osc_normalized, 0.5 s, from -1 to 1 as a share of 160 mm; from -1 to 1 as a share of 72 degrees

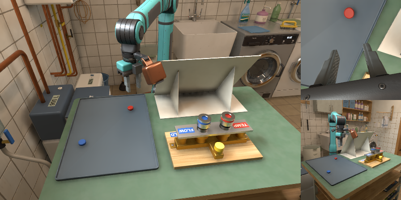R 529 -213 986, 1 0 -100, -54 84 0, 42. Base. Camera 1201 -222 1392, -81 10 -58, 12 99 0

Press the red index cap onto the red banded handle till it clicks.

[-0.157, -0.082, -0.565, 0.004, -0.002, 0.002, 0.24, 0.000, 0.000, 0.000]
